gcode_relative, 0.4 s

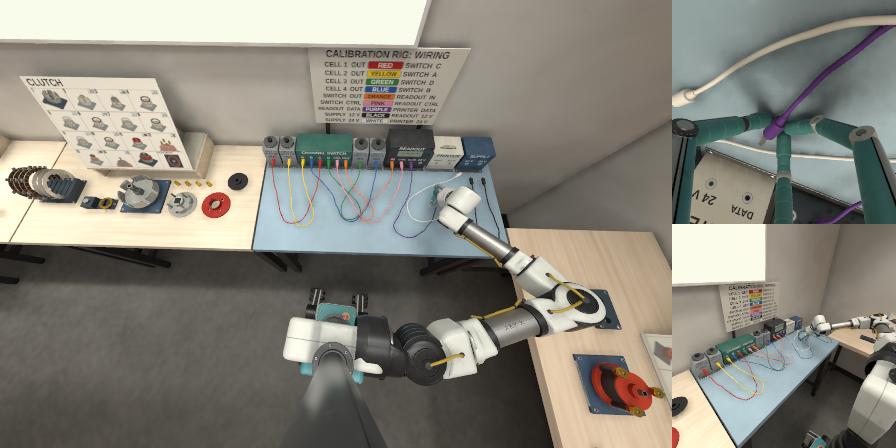R 658 -381 12, 53 -5 -85, 8 100 -1, 11, tips 0 -21 200, 4 4 198, -8 4 199. Base. Camera 116 -1 916, 36 5 -93, 13 -99 -1

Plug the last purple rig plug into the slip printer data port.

G91 G1 X0.0 Y0.0 Z0.0 A0.0 B0.0 C0.0 S47.7
M100 (thumb) 0.0 27.8 -15.7
M100 (index) -43.0 -24.5 -27.9
M100 (middle) 42.0 -23.9 -28.2
